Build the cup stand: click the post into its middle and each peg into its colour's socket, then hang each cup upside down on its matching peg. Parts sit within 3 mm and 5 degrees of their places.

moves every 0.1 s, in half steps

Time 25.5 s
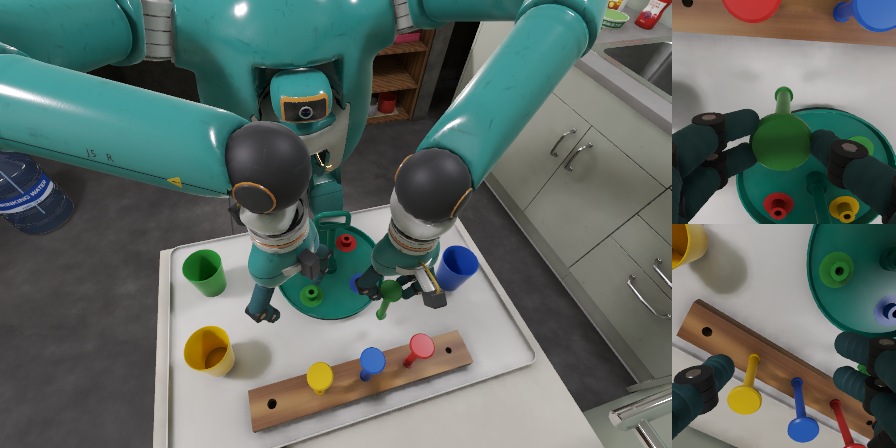C553 R490606292502600501563498577060t500461645i512538647m488538646e418539313 L527617302500600500404500472029t500523645i512477646m488477647e570529356

R478512447498534501500 L445500523
R477512445500536500500 L427502531
R478512443500536500500e505504497 L411500540
R479514444498536501500 L406500540
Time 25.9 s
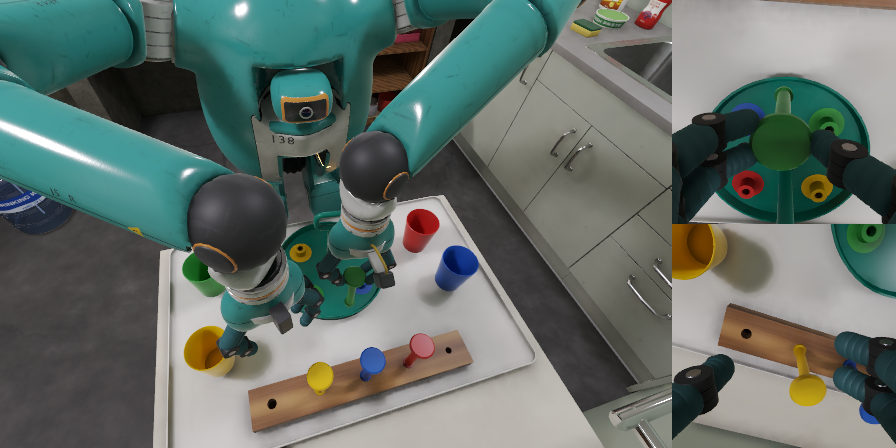C553 R485609280501600501582499558060t500461645i512538647m488538646e419540313 L511617309500600500404500472029t500523645i512477646m488477647e562526354

R479512444498536501500 L417502538e441484492
R480510446500534500500 L437498529e452486497
R482510452500530500500 L459500518
R487510463499524503500 L480502509
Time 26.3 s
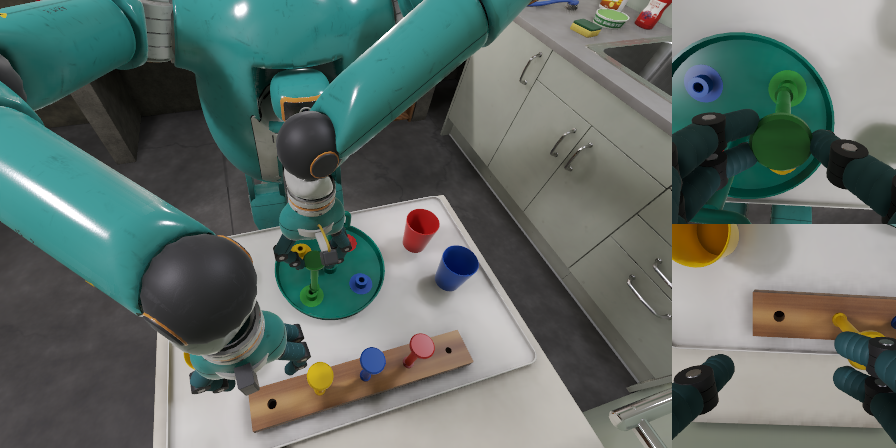C553 R480612268501600500594499535060t500461645i512538647m488538646e421543312 L497617315500600500404500472029t500523645i512477646m488477647e552524352

R491508477499516503500
R497502488
R498498497499502498500
hold
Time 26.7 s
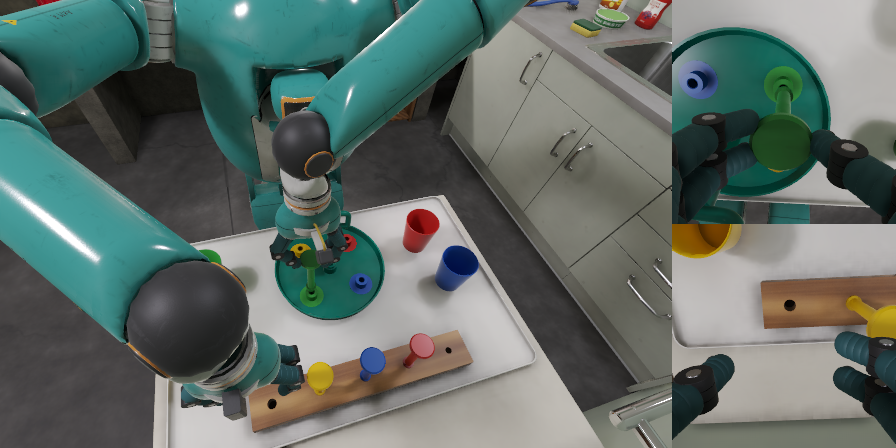C553 R479613265500600500596500528060t500461645i512538647m488538646e422544312 L496617315500600500404500472029t500523645i512477646m488477647e551524352

R500500500
hold
L499504498501500497500
L497508499
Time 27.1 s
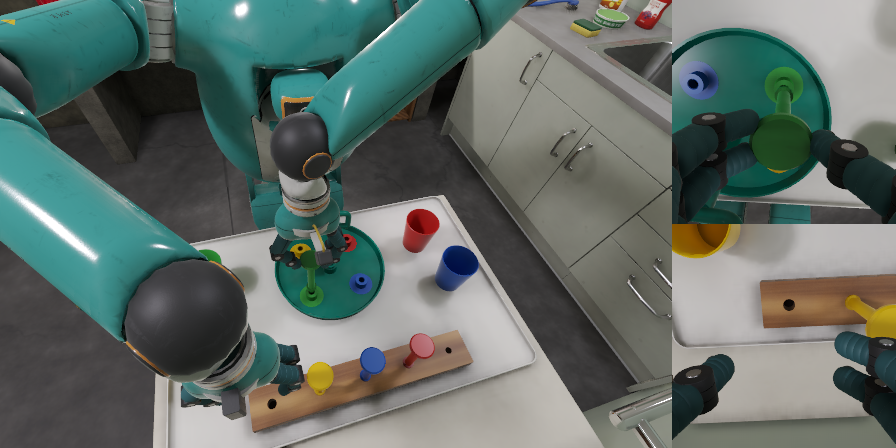C553 R479613265500600500596500528060t500461645i512538647m488538646e422544312 L496618315501600500404501472029t500523645i512477646m488477647e551524352

L497512499501500497500
L498514501
L500516500
L500516500
